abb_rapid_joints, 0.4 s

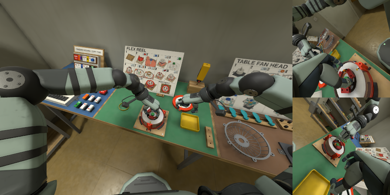R joints 145 66 52 120 51 -29 -89, 418 -220 119, 1 0 -100, 43 90 0, 38, tips 12 4 96, 12 74 96, 5 36 62, -9 33 55. L joints 126 15 58 97 20 -44 -93, 418 -50 96, 0 -1 -100, 36 93 -1, 28, tips 13 -11 105, 13 -68 105, 5 -37 62, -9 -34 56. Torso joints 639. Base. Camera 134 -6 521, 69 -4 -72, -6 -100 0
T_ROB_R: MoveAbsJ [145.3,66.2,52.0,120.2,51.4,-29.2,-89.1], vmax, fine, tool0;
T_ROB_R: g_MoveTo 38.4;
T_ROB_R: Set_thumb [12.4,4.3,96.0];
T_ROB_R: Set_index [12.5,74.1,96.4];
T_ROB_R: Set_middle [5.1,36.4,62.4];
T_ROB_R: Set_ring [-8.5,33.5,55.0];
T_ROB_L: MoveAbsJ [126.2,15.3,58.4,96.9,19.5,-43.8,-93.0], vmax, fine, tool0;
T_ROB_L: g_MoveTo 28.4;
T_ROB_L: Set_thumb [12.6,-11.1,104.7];
T_ROB_L: Set_index [12.7,-67.7,105.4];
T_ROB_L: Set_middle [5.2,-36.6,62.5];
T_ROB_L: Set_ring [-8.5,-33.6,55.7];
Set_torso [639.5];
Set_base [0.0,0.0,0.0];

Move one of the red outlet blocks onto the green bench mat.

T_ROB_R: g_MoveTo 38.1;
T_ROB_R: Set_thumb [12.3,4.5,96.8];
T_ROB_R: Set_middle [5.2,36.5,62.5];
T_ROB_R: Set_ring [-8.5,33.5,55.1];
T_ROB_L: MoveAbsJ [124.2,14.8,57.0,97.5,18.5,-41.4,-94.2], vmax, fine, tool0;
T_ROB_L: g_MoveTo 21.6;
T_ROB_L: Set_thumb [12.6,-17.1,104.7];
T_ROB_L: Set_index [12.7,-62.7,105.4];
T_ROB_L: Set_middle [4.9,-36.6,63.0];
T_ROB_L: Set_ring [-8.5,-33.6,56.2];
Set_base [0.0,0.1,0.0];
